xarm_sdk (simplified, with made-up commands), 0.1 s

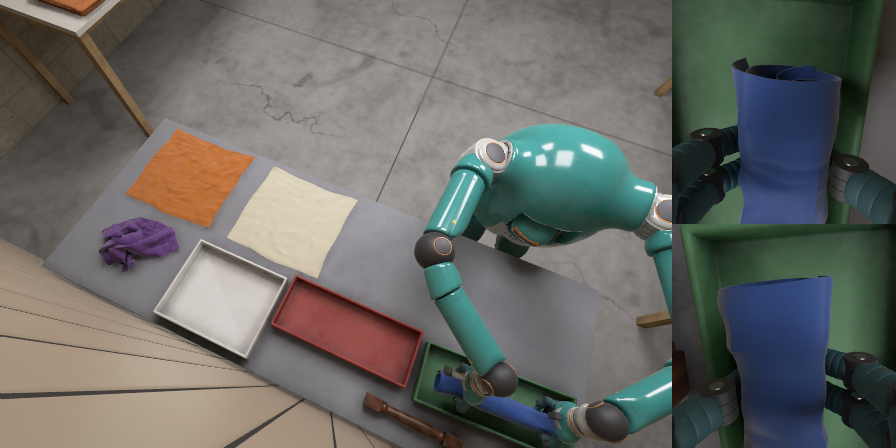R 634 -91 78, 10 0 -99, -99 0 -10, 34, tips 0 -26 145, 12 25 147, -12 25 147. L 634 130 76, 10 0 -99, 99 -1 10, 34, tips 0 25 145, 12 -26 147, -12 -25 146. Base. Camera 751 -428 1116, -40 -13 -91, -36 93 2
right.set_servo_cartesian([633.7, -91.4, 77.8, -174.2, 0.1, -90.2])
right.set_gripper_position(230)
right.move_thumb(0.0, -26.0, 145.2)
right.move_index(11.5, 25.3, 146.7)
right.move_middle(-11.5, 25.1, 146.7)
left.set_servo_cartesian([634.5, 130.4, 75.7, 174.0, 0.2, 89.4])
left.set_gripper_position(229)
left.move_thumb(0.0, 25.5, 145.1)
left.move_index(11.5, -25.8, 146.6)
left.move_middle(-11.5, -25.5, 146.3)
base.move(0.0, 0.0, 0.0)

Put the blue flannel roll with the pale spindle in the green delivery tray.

right.set_servo_cartesian([635.6, -91.2, 66.9, -174.1, 0.1, -90.2])
right.set_gripper_position(133)
right.move_thumb(0.0, -9.4, 139.8)
right.move_index(11.5, 12.5, 143.0)
right.move_middle(-11.5, 12.4, 143.2)
left.set_servo_cartesian([637.2, 130.1, 64.8, 173.9, 0.2, 89.5])
left.set_gripper_position(131)
left.move_thumb(0.0, 8.8, 139.7)
left.move_index(11.5, -12.3, 143.0)
left.move_middle(-11.5, -12.6, 142.7)
base.move(0.0, -0.1, 0.0)
